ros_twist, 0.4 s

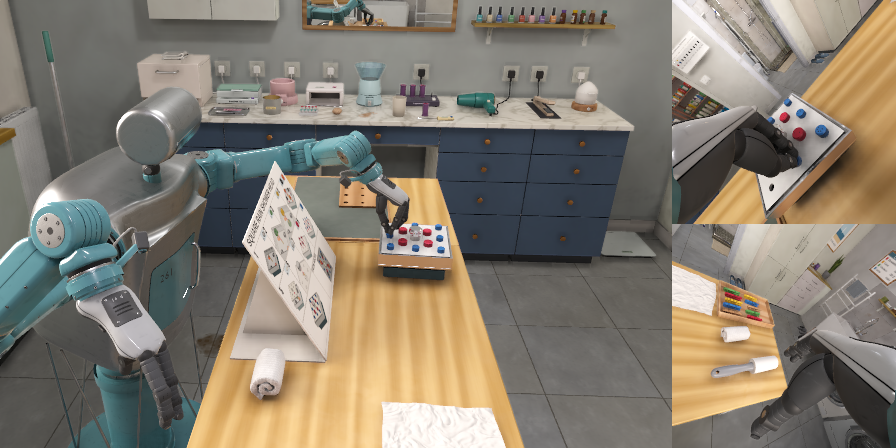R 463 -553 1073, 0 0 -100, 87 -50 0, 96, tips 15 -12 123, 21 106 124, 4 106 125. L 633 264 930, 1 0 -100, -100 -4 -1, 0, tips 15 -39 124, 23 -47 125, 6 -46 123. Base. Camera 836 -1047 1588, -23 87 -44, 97 26 1

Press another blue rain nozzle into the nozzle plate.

right_twist: {linear: {x: 0.000, y: 0.000, z: 0.000}, angular: {x: 0.00, y: 0.00, z: 0.00}}
right_gripper: {position: 0.096}
right_thumb: {thumb_x: 0.000, thumb_y: 0.000, thumb_z: 0.000}
right_index: {index_x: 0.000, index_y: 0.000, index_z: 0.000}
right_middle: {middle_x: 0.000, middle_y: 0.000, middle_z: 0.000}
left_twist: {linear: {x: -0.001, y: 0.000, z: 0.009}, angular: {x: 0.00, y: 0.00, z: 0.00}}
left_gripper: {position: 0.000}
left_thumb: {thumb_x: 0.000, thumb_y: -0.010, thumb_z: -0.005}
left_index: {index_x: -0.002, index_y: 0.002, index_z: -0.003}
left_middle: {middle_x: 0.000, middle_y: 0.003, middle_z: -0.003}
cmd_vel: {linear: {x: 0.000, y: 0.000}, angular: {z: 0.000}}
